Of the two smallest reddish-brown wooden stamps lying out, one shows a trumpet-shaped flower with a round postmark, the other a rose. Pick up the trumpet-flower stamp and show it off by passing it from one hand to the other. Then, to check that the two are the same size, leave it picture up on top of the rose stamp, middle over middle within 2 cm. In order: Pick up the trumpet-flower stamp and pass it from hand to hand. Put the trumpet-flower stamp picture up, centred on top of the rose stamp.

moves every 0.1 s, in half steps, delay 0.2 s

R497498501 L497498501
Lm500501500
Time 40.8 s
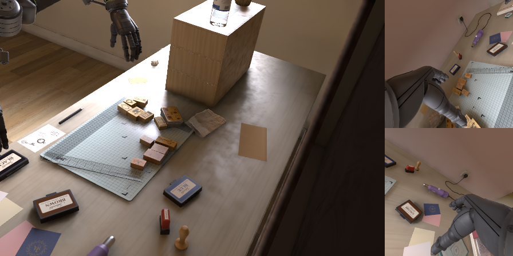C536 R411638409500600500563500422081t513490603i518589604m503590605r489590602l476588586e326575400 L464624503500600500437500578081t513510603i518411604m503411605r489410602l476412586e413598584

Li498500500m500516499r500509501l500502501
Li496500500m500537488r500536496l502520506
Li496500500m501548468r502554473l505545497
Li497500500m502537463r502546457l506553474
Lm502518471r502523461l504535460
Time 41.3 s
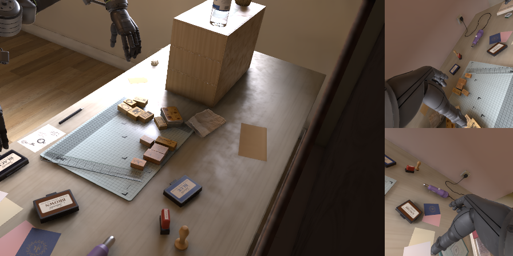C536 R411638410500600500563500422081t513490603i518589604m503590605r489590602l476588586e327575400 L464624503500600500437500578074t513510603i515411604m503436600r489432602l477423590e413598584

Lr501504478
Lm500502494l500499485
Lm500500496r500500496l500500496
Rm500499500 Lr500500497l500500498
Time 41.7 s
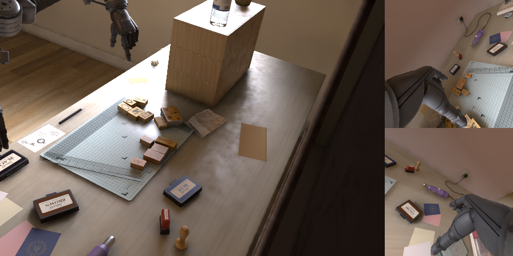C536 R411638410500600500563500422081t513490603i518589604m503590605r489590602l476588586e327575400 L464624503500600500437500578060t513510603i513411604m505464566r492467559l482467553e413598584

Ri498500500m500484499r500491501l500498501
Ri496500500m500463488r500464495l502480506
Ri496500500m501452468r502446473l505455497
Ri497500500m502463463r502455456l506447474
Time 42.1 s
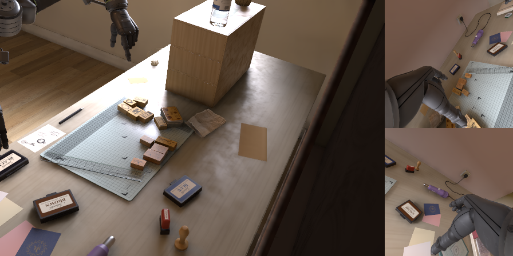C536 R411638410500600500563500422081t513490603i517589604m503581605r489585603l476586587e327575400 L464624503500600500437500578061t513511603i513411604m505463562r492467556l482467550e413598584

Rm502482471l504465460
Rm501495487
Rm500498494l500501485
Rm500500496r500500495l500500496
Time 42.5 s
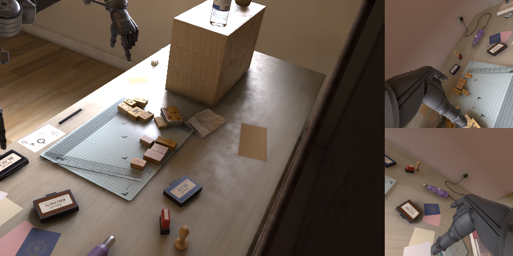C536 R411638410500600500563500422061t513490603i513589604m505537568r491534562l482531559e327575400 L464624503500600500437500578061t513511603i513411604m505463562r492467556l482467550e413598584

R502502510503498497500t500506501i500495501l500500498 L504508495501500503500t500494501i500505501
R511506525507496494500t500511501i500489501 L517526490501500507500t500489501i500511501
R526516549511492490500t500512501i500488501 L534554482502498514500t500488501i500512501
R540528573515488487500t500504501i500497501 L550584476503498517500t500496501i500503501
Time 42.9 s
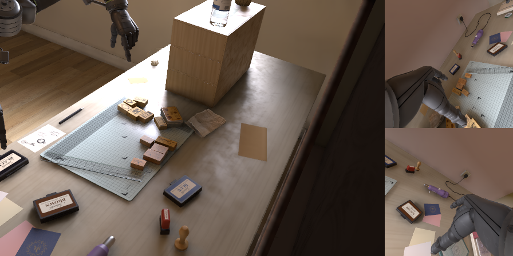C536 R411638410500600501563500422056t513492604i513586605m505537563r491533556l482533551e327575400 L464624503499600500437499578056t513508604i513414605m505463562r492467556l482467550e413598584

R550538590518484484500t500515501i500485501m500500498r500500499l501500499 L556610472503498519500t500485501i500515501m500500499r500499499l501500499
R553548598521484483500t500503500i500496500m500500499r500501500l501500500 L555624474503498519500t500497500i500504500m499500500r500499500l501500500
R552552600522484481500t500501499i500499499m500500501 L553632475503498517500t500499499i500501499m500500501
R552558600522486481500t500498499i500504499m500500501r500500501 L547634477503498517500t500503499i500495499m500500501
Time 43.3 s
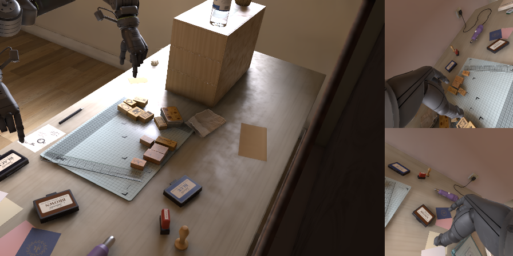C536 R418642421507599509568502427037t513505606i513573607m505537562r491533555l482533550e331578401 L472637499490599501437492577037t513495606i513427607m505463562r492466555l482467550e420601580

R551562597520486480500t501515499i501485499m500500499r500500499l500500499 L545638478503498517500t501484498i501517498m500500499r500500499l500500499
R552566595519484482500t500501500i500499500m500499500r500499500l499500500e557582510 L542638479503498517500t500499500i500501500m500500499r500501500l499500500
R548564589518486484500m500500501l499500500e552606501 L539632482502498514500t500487499i500512499m500500499r500500499l500500499
R541558580517488486500i499509500m500500501l500500501e544624495 L531618485502498514500t499508500i499490500r500500501l500500501
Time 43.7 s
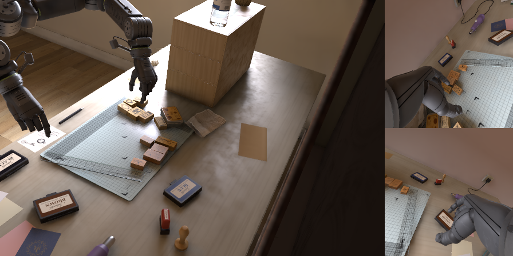C536 R426652437515597520574503432028t513511605i513567606m505537562r492534555l482533550e340586404 L480658496479598503438485577028t513489604i513434605m505463562r492466555l482467550e429607573

R531548562515490487500l501500500e532610497 L523596488501498512500m500500501
R523536547511492490500r500501500e523588502 L515574491
R515524531e515558505 L509548495500500504500t500504500
R507512518504498495500 L503526499
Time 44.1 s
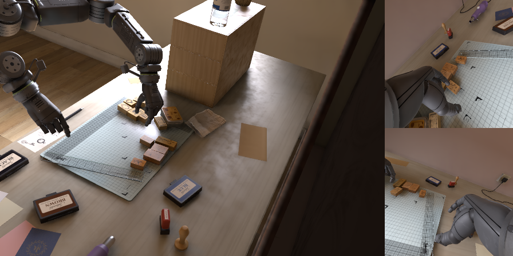C536 R433661449519594530578504438037t513505605i513573606m505537563r492533556l482533550e347602404 L485676493471596504439479576034t512492604i513428605m505463562r492466556l482467550e435615566

L500510500
hold
hold
hold
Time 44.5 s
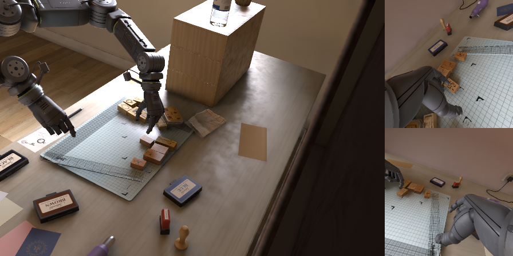C536 R435663453521592532579503439037t513505605i513574606m505537563r492534555l482533550e349609404 L486681493470595504439478576037t512495604i512426605m505463563r492466556l482467551e437618564

hold
hold
R495498498 L496496500
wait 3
R497498501
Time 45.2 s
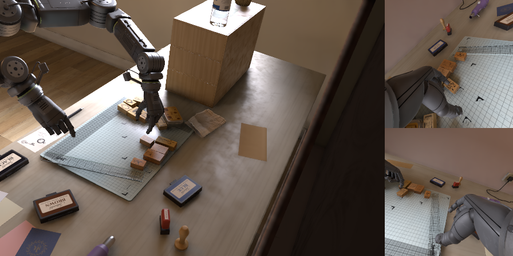C536 R434663452521592532579503439037t513505605i513574606m505537563r492534555l482533550e348609404 L486681493470595504439478576037t512495604i512426605m505463563r492466556l482467551e437618564

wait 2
L498506499
L498514499503500499500
L498522499
L498524499
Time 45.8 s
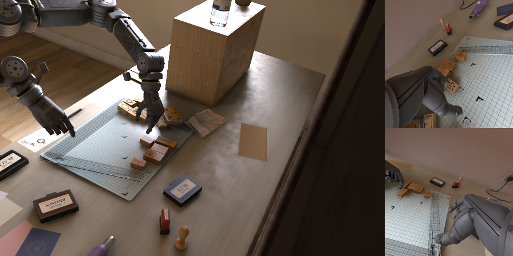C536 R434663452521592532579503439037t513505605i513574606m505537563r492534555l482533550e348609404 L486681493470595504439478576037t512495604i512426605m505463563r492466556l482467551e437618564

L496524500
L497518501
L497512501
hold
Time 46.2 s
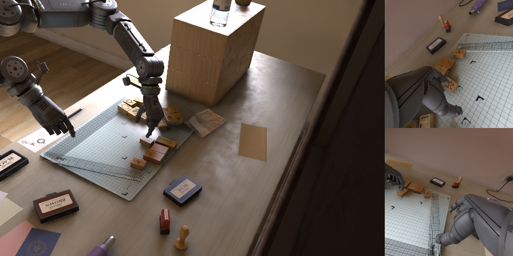C536 R434663452521592532579503439037t513505605i513574606m505537563r492534555l482533550e348609404 L485685493470595505439477576037t512495604i512426605m505463563r492466556l482467551e437619563

L488502497
L478500495
L462500492
L448500488
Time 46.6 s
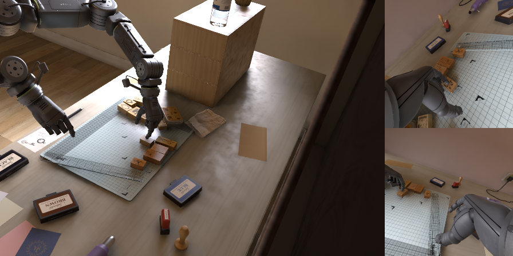C536 R434663452521592532579503439037t513505605i513574606m505537563r492534555l482533550e348609404 L485686493471595504439478576037t512495604i512427605m505463563r492466556l482467551e437619563

L432502485
L423502481
L417502480
L415498480
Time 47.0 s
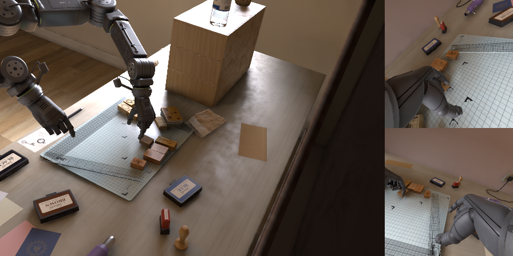C536 R434663452521592532579503439037t513505605i513574606m505537563r492534555l482533550e348609404 L478687491471596505439478576038t512495604i512426605m505463563r492466556l482467551e436617565

L415498480
L415498480
L415498480
L415498480
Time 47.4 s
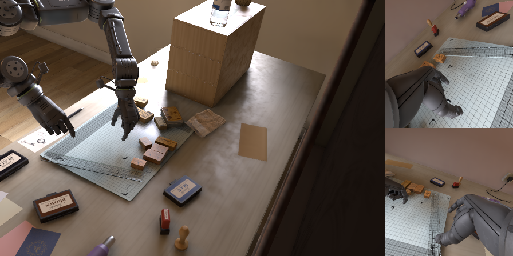C536 R434663452521592532579503439037t513505605i513574606m505537563r492534555l482533550e348609404 L465687487471596505439477576038t512495604i512426605m505463563r492466556l482467551e435615567

L416498478
L416498478
L423498481
L433498483
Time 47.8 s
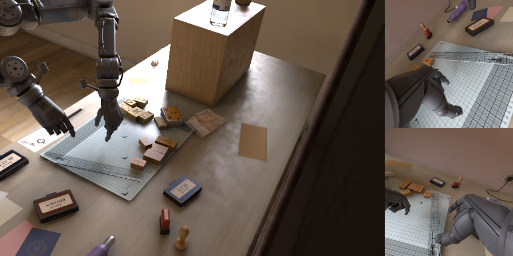C536 R434663452521592532579503439037t513505605i513574606m505537563r492534555l482533550e348609404 L452687484471595505439477576038t512495604i512426605m505463563r492466556l482467551e434613568

L448498488
L463496490
L479480493
R498500504 L492460492
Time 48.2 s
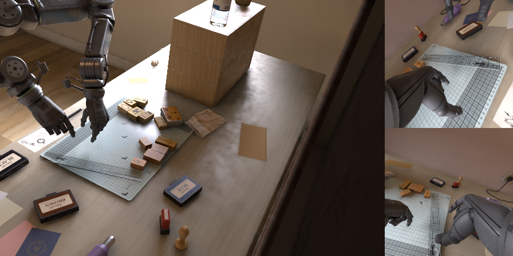C536 R434663452521592532579503439037t513505605i513574606m505537563r492534555l482533550e348609404 L443687481471595505439477576038t512495604i512426605m505463563r492466556l482467551e434614568

R506504516504496495500e504522502 L505434485495498502500
R515514531508494492500e510554507 L516414474488496503500
R527528552512490488500e515594515 L527406459482496505500
R538546567517486486500e519626530 L536406448480496506500
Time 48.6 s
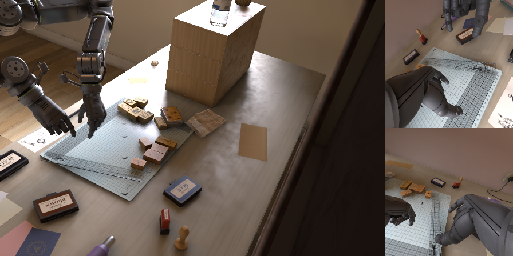C536 R435663454522592533580503440037t513505605i513574606m505537563r492534555l482533550e349610404 L442681479470595504439478576038t512495604i512426605m505463563r492466556l482467551e434613568

R543564576519486482500e519628541 L544410441477496507500
R542576573520486480500e514624548 L546414437477496507500
R532580560519488482500e504614545 L541422442480496506500
R523576547515488485500e498596539 L534430447482496505500
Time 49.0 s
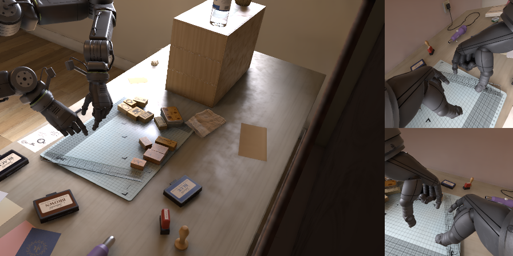C536 R441670464525587543584502446037t513505605i513574606m505537563r492534555l482533550e351625408 L448666471467594493438484576038t512495604i512426605m505463563r492466556l482467551e435613567

R515564531511492490500 L527444459486498502500
R508550521508494492500 L518456471488498501500
R503532512 L509472484
hold
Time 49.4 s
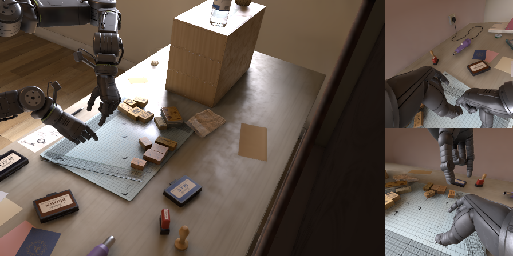C536 R445682471528581551587501451037t513505605i513574606m505537563r492534555l482533550e352641414 L454656463465592484437489577038t512495604i512426605m505463563r492466556l482467551e438617562

hold
L498496499
hold
hold
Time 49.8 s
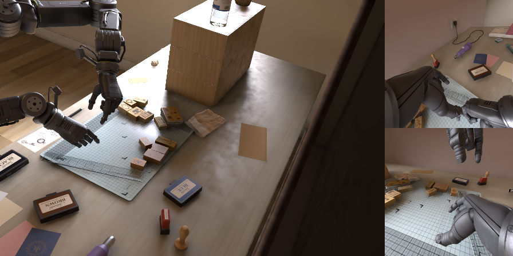C536 R446685472529580553588500452037t513505605i513574606m505537563r492534555l482533550e351644416 L455653462465592481436491577038t512495604i512426605m505463563r492466556l482467551e439618561

R490486489 L513504515504500500500
R480474476 L533510530511502500500
R462462457 L558522552517502501500
R445456441 L576534569522504501500
R432454430 L587546580523504502500
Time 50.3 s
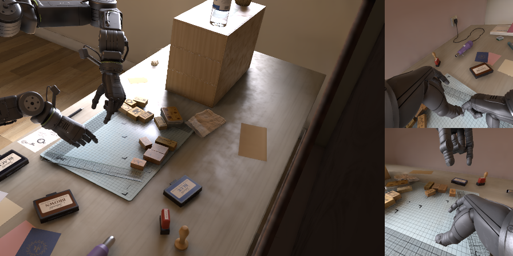C536 R444683470529580553588500452037t513505605i513574606m505537563r492534555l482533550e351643414 L458654464464592484437489577038t512495604i512426605m505463563r492466556l482467551e438618561

R426456425 L590556584526504501500
R431462430 L588568583526506501500
R438468437 L584578577526506501500
R451474452 L572582565524504500500
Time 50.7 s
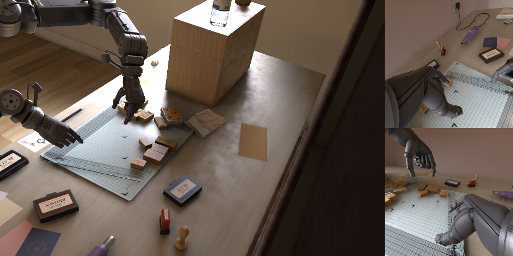C536 R435676460529580552587500451037t513505605i513574606m505537563r492534555l482533550e343640403 L471662476463593496438478576038t512495604i512426605m505463563r492466556l482467551e438617562

R464480464 L555580553522504499500
R477486479 L538568537518502499500
L523554523512502499500
L511534514
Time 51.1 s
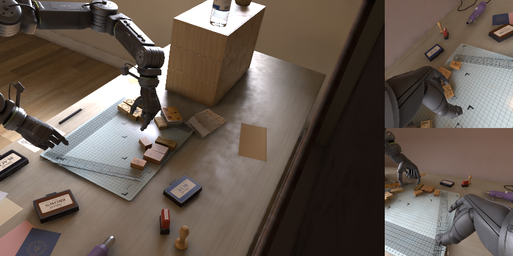C536 R428672452529580553587500452037t513505605i513574606m505537563r492534555l482533550e334637395 L482674487462592509441468574038t512495604i512426605m505463563r492466556l482467551e439621560

hold
hold
hold
L497498501501500498500
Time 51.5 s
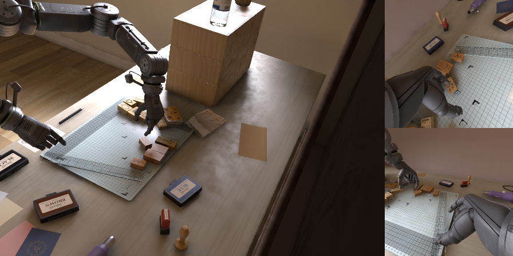C536 R427672451529580553588500452037t513505605i513574606m505537563r492534555l482533550e333636393 L485680489462592512441466573038t512495604i512426605m505463563r492466556l482467551e440623558

hold
hold
L498506499
L498514499
L498522499
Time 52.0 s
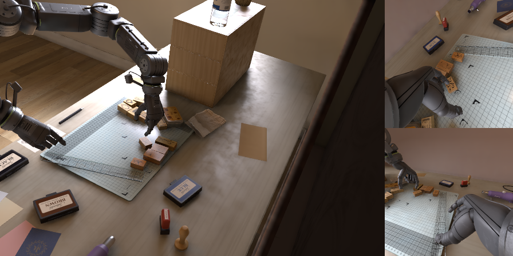C536 R427672451529580553588500452037t513505605i513574606m505537563r492534555l482533550e333636393 L485680489463592513441466573038t512495604i512426605m505463563r492466556l482467551e440623558

L498526499
L498524499501500498500
L496518500e506502492
L496510500
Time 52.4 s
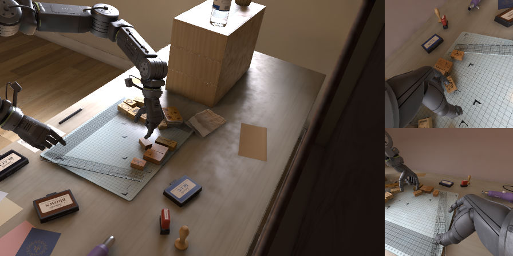C536 R427672451529580553588500452037t513505605i513574606m505537563r492534555l482533550e333636393 L485684489463592513441466573038t512495604i512426605m505463563r492466556l482467551e440624558

L496504500
L487502499
L480502496
L465502491
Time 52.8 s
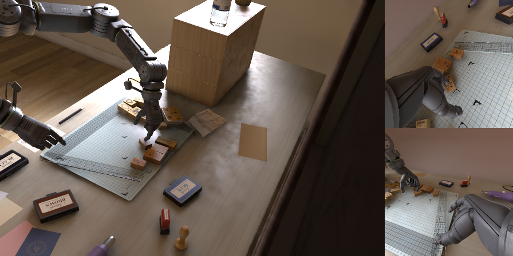C536 R427672451529580553588500452037t513505605i513574606m505537563r492534555l482533550e333636393 L485685489463592513441466573037t512495604i512426605m505463563r492466556l482467551e440624557

L450502489
L437502485
L427502483
L421500480
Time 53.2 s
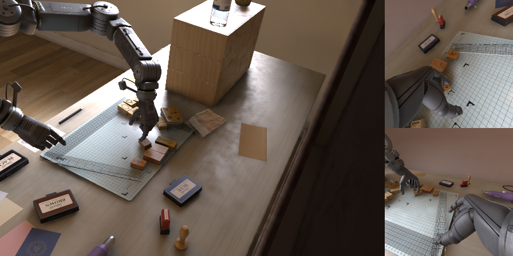C536 R427672451529580553588500452037t513505605i513574606m505537563r492534555l482533550e333636393 L480685488464592513440467573037t512495604i512426605m505463563r492466556l482467551e440623559

L419498481
L417498480
L419498479
L419498479
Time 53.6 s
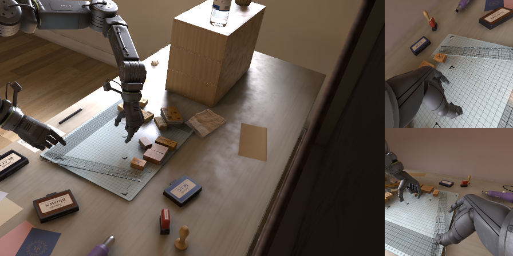C536 R427672451529580553588500452037t513505605i513574606m505537563r492534555l482533550e333636393 L468686485464592513440466573038t512495604i512426605m505463563r492466556l482467551e438621561

L419498479
L419498479
L419498479
L418498479
